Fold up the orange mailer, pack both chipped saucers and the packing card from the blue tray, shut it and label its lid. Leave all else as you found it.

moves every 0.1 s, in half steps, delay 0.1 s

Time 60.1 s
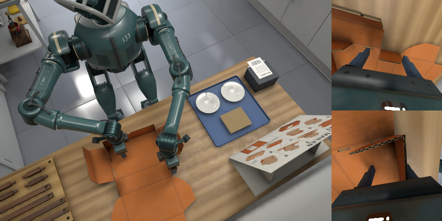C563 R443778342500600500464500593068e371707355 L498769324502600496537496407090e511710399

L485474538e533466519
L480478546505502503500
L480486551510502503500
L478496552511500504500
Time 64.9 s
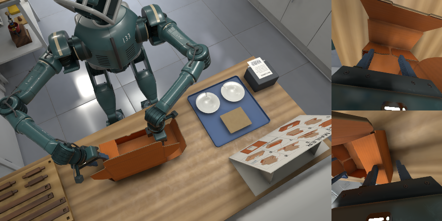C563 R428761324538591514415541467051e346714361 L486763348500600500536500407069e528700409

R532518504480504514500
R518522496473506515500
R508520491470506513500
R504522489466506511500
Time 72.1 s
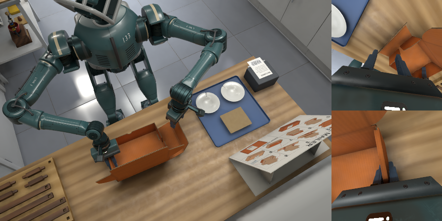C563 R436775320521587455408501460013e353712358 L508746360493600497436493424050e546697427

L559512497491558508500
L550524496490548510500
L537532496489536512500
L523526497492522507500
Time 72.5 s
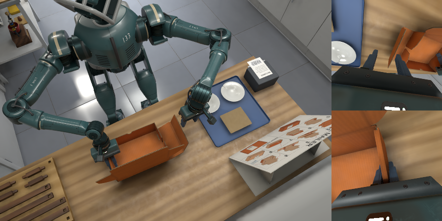C563 R436775319521587455408501460013e353712358 L520749360483598493412482455050e552703434

L508512498496508502500
hold
hold
hold
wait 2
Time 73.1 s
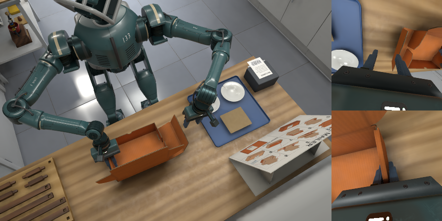C563 R436775319520587455408501460013e353712358 L522752360481598492410479461050e553706436

L499500502
hold
L500500500
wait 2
L502532501498500503500
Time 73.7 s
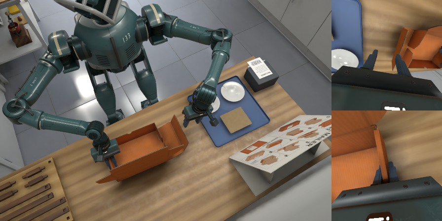C563 R436775319520587455408501460013e353712358 L521752360481598492410479461050e553706436

L503564502497500510500e512528519
L505576503496498511500e512532519
L499570502494498510500e510532515
L470544488495498509500e499524495
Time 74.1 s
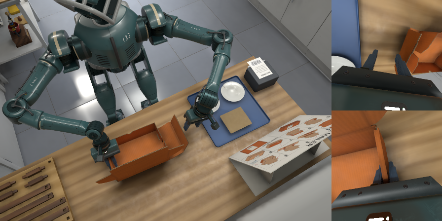C563 R436775319520587455408501460013e353712358 L522764361475596489412473461050e555711439

L440512473498500508500e484508468
L428488468497500510500e481498464
L433474469495500513500
L431476468495500513500
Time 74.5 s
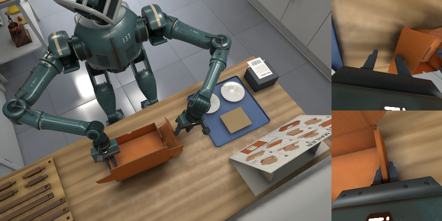C563 R436775320520587455408501460013e353713358 L510766356468594486414465462050e553714435

L429488467496500511500
L431498468497500505500
L434506470500498496500
L449514473501498487500
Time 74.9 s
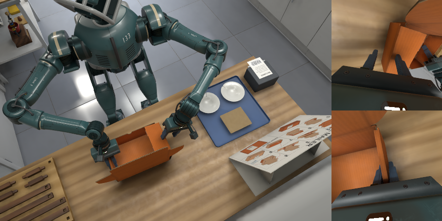C563 R436775319520587455408501460013e353713358 L494762349462591483417459463050e549714427

L466518478499498481500
L481518485493494475500
L494520487489492471500
L501520489487494470500
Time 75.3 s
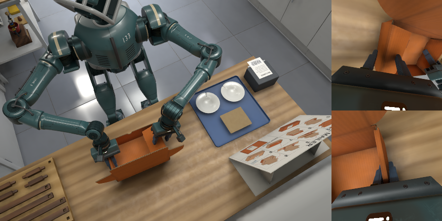C563 R436775319520587455408501460013e353713358 L487765345477595479412471462050e542711419

L506522490486494469500
L508524491484494468500
L509524489483496470500e481482485
L511524488482496471500
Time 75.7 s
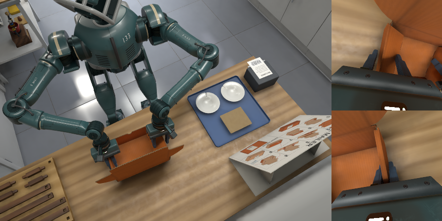C563 R436775319520587455408501460013e353713358 L488769343501594467409487461050e538707416

L509522489481496473500
L505514491487498483500
L502506497
hold
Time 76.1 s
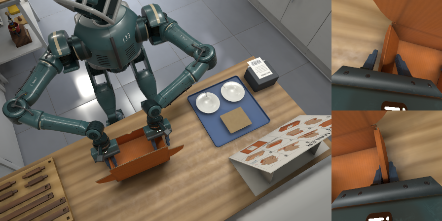C563 R436775319520587455408501460013e353712358 L489773341515589457408496460050e535705414

hold
L506506501499500497460
L511508501497500494460
L513508501498498492460
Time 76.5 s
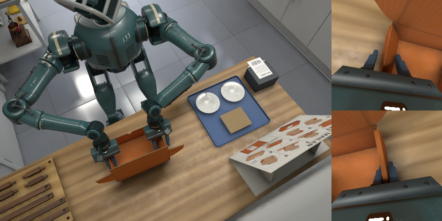C563 R436775320521587455408501460013e353712358 L490773342516588456408497460044e535706414

L516508500498498492500
L513510501
L509512500
L504514498
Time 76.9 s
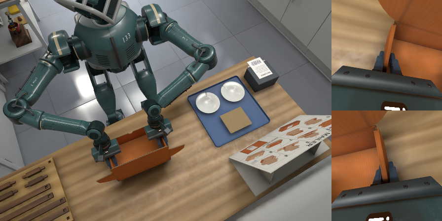C563 R437775320520587455408501460014e353712358 L492775342520587454409500460014e536706414

L499516497
L499520497
L499524497501500498496
L498522499
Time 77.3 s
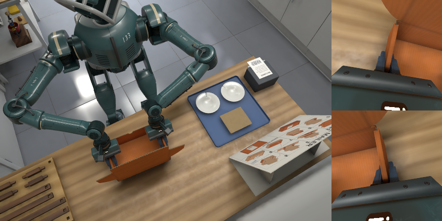C563 R436775320520587455408501460013e353712358 L492776342520587454408500460010e536706414

L497520498
L497520498502498501500
hold
hold
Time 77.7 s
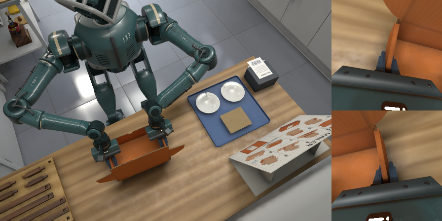C563 R436775320520587455408501460013e353712358 L492776342520586454408500460009e536707414

hold
L498522499
L500524500
L500528500
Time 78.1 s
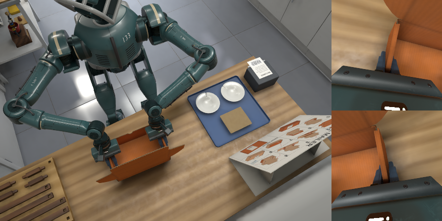C563 R436775320520587455408501460013e353712358 L492776342520586454408500460009e536707414

L500532500
L500534500
L500538500
L500542500
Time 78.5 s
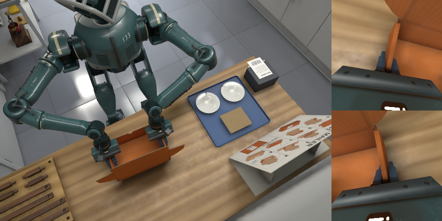C563 R436775320520587455408501460013e353712358 L492777342520587454409500459010e536707414

L500544500
hold
hold
L501542498
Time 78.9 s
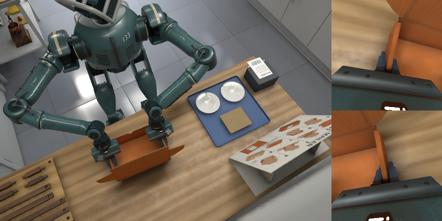C563 R436775320520587455408501461013e354712358 L492778342520587455409500459010e536708414

hold
hold
hold
L501544498498500499504
